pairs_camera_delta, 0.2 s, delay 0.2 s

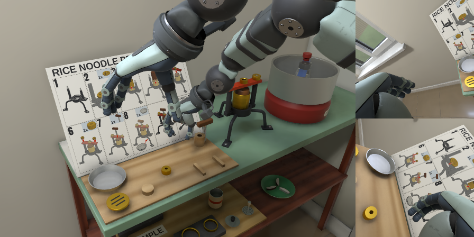R 4 42 850, -1 85 52, -92 -21 33, 35, tips 12 15 104, 20 63 105, 6 63 105, -9 34 56. L -48 -14 461, -2 86 51, 95 18 -27, 81, tips 13 10 103, 18 -89 104, 3 -89 105, -11 -90 102. Base. Camera 582, 2 -86 -52

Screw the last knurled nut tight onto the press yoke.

R: position x=-34 y=+58 z=-3 rotation rx=+0.0 ry=-8.7 rz=-5.1 grip=-1 thumb thumb_x=+0 thumb_y=+0 thumb_z=+0 index index_x=+0 index_y=+0 index_z=+0 middle middle_x=+0 middle_y=+0 middle_z=+0 ring ring_x=+0 ring_y=+0 ring_z=+0 | L: position x=+0 y=+0 z=+0 rotation rx=+0.1 ry=+0.0 rz=+0.0 | base forward=+0 left=+0 turn_left=+0.0
